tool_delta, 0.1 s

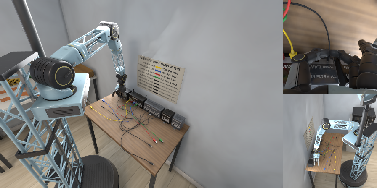R -193 845 1191, -7 100 7, -82 -10 56, 0, tips 0 -14 158, 30 95 176, 0 7 160, -30 95 177. Base. Camera 881, 3 55 83, 100 -5 0

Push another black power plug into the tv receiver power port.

R492500498500496499500t500505497i500500500m500493496r500500500 B500500500
